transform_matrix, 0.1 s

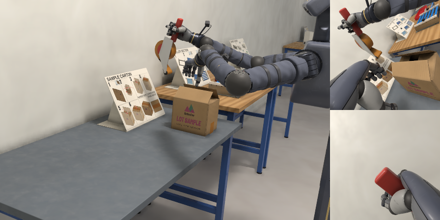R 800 50 1315, 49 86 14, 79 -50 34, 0, tips 15 48 119, 20 36 76, 5 35 76, -9 29 72, -23 45 95. L 562 178 1091, 24 -24 -94, -67 66 -34, 70, tips 15 -4 125, 21 -89 126, 4 -89 125, -13 -90 122, -28 -91 108. Base. Camera -221 1860 1446, 47 -84 -27, -86 -50 7
right matrix: -0.362 0.795 0.487 0.800 0.053 -0.504 0.862 0.050 0.931 0.338 0.140 1.315; gripper: 0.000; thumb: 0.015 0.048 0.119; index: 0.020 0.036 0.076; middle: 0.005 0.035 0.076; ring: -0.009 0.029 0.072; little: -0.023 0.045 0.095
left matrix: -0.704 -0.668 0.241 0.562 -0.710 0.663 -0.236 0.178 -0.002 -0.338 -0.941 1.091; gripper: 0.070; thumb: 0.015 -0.004 0.125; index: 0.021 -0.089 0.126; middle: 0.004 -0.089 0.125; ring: -0.013 -0.090 0.122; little: -0.028 -0.091 0.108
base: 0.000 0.000 0.000

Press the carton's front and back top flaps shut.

right matrix: -0.366 0.794 0.486 0.799 0.060 -0.501 0.864 0.050 0.929 0.345 0.136 1.317; thumb: 0.014 0.062 0.113; index: 0.020 0.035 0.069; middle: 0.005 0.034 0.069; ring: -0.009 0.029 0.067
left matrix: -0.704 -0.668 0.242 0.561 -0.710 0.663 -0.236 0.178 -0.002 -0.338 -0.941 1.092; thumb: 0.015 -0.004 0.124; little: -0.028 -0.092 0.108
